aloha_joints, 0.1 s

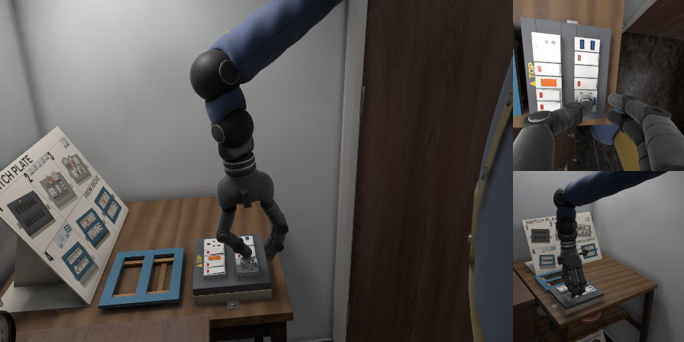R joints 88 48 -117 120 -72 -11 -51, 542 -293 90, -11 -8 -99, -84 -53 14, 25, tips 0 -22 173, 15 25 178, -15 25 178. Torso joints 833. Base. Camera 194 372 567, 42 -82 -38, -89 -45 -3
[1.528, 0.842, -2.041, 2.102, -1.264, -0.200, -0.898, 0.16, 0.000, -0.022, 0.173, 0.015, 0.025, 0.178, -0.015, 0.025, 0.178, 0.833, 0.000, 0.000, 0.000]

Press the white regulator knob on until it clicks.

[1.516, 0.832, -2.049, 2.087, -1.264, -0.193, -0.906, 0.22, 0.000, -0.030, 0.177, 0.015, 0.025, 0.178, -0.015, 0.025, 0.178, 0.832, 0.000, 0.000, 0.000]
